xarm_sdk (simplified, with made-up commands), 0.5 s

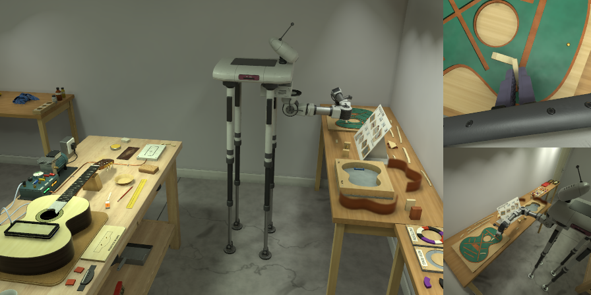R 642 436 86, 38 22 -90, 52 -85 1, 7. Base. Camera 349 -2731 1256, -19 88 -43, 98 21 -1
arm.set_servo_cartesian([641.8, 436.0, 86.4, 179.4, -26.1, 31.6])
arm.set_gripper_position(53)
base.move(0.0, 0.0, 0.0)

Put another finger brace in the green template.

arm.set_servo_cartesian([637.0, 565.5, 74.5, 180.2, -26.1, 43.0])
arm.set_gripper_position(0)
base.move(-0.1, 0.0, 0.0)
